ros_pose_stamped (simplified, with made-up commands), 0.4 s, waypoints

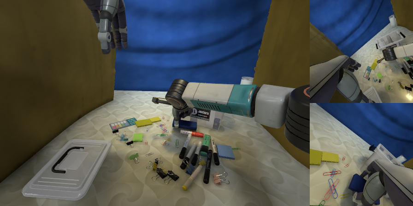R 781 -55 34, 10 -3 -99, 96 -27 10, 20, tips 16 17 122, 15 71 123, 7 33 78, -8 29 71, -16 30 61. L 542 121 363, 0 0 -100, -100 0 0, 93, tips 15 10 122, 21 -103 119, 4 -105 123, -13 -106 119, -28 -102 98. Camera 203 7 375, 91 7 -40, 8 -100 0
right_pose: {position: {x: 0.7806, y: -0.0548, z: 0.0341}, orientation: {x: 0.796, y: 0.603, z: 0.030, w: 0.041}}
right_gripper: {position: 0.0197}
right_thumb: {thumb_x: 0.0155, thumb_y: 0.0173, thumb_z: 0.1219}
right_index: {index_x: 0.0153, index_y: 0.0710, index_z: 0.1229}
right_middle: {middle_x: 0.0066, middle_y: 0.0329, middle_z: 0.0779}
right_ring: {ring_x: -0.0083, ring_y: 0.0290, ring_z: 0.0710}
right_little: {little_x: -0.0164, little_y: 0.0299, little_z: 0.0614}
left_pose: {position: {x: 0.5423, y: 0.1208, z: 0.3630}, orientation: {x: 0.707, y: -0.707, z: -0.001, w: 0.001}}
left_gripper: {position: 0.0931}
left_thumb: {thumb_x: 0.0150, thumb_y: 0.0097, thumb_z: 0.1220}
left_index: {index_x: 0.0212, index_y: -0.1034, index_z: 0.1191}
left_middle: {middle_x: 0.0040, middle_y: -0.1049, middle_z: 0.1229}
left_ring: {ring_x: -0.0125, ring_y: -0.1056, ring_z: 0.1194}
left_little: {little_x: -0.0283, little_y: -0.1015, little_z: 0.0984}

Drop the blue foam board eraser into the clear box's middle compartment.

right_pose: {position: {x: 0.7735, y: -0.0524, z: 0.0642}, orientation: {x: 0.792, y: 0.602, z: 0.060, w: 0.081}}
right_gripper: {position: 0.0039}
right_thumb: {thumb_x: 0.0162, thumb_y: 0.0291, thumb_z: 0.1199}
right_index: {index_x: 0.0165, index_y: 0.0594, index_z: 0.1211}
right_middle: {middle_x: 0.0066, middle_y: 0.0316, middle_z: 0.0727}
right_ring: {ring_x: -0.0082, ring_y: 0.0277, ring_z: 0.0659}
right_little: {little_x: -0.0159, little_y: 0.0308, little_z: 0.0584}
left_pose: {position: {x: 0.5422, y: 0.1208, z: 0.3631}, orientation: {x: 0.707, y: -0.707, z: -0.001, w: 0.000}}
